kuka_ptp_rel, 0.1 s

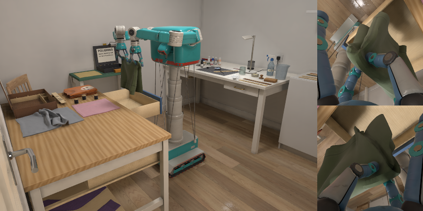R joints 85 27 -58 81 84 -103 -114, 486 -56 1080, 1 0 -100, -100 -4 -1, 4, tips 0 9 118, 83 0 119, 0 26 121, -75 0 122. L joints 84 43 -64 90 -88 98 65, 487 148 1076, 0 0 -100, 100 2 0, 2, tips 0 -1 119, 75 0 122, 0 -16 120, -85 0 118. Torso joints 504. Base. Camera 1364 1566 1383, -56 -75 -35, -79 61 -2

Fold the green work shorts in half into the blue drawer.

R: PTP_REL {A1 1.18, A2 1.34, A3 -1.96, A4 0.71, A5 1.93, A6 1.47, A7 0.26}
R: GRIP(0.0)
L: PTP_REL {A1 0.26, A2 -0.33, A3 0.03, A4 -0.01, A5 0.10, A6 0.11, A7 0.39}
L: GRIP(0.0)
SET_torso({t1 -2.3})
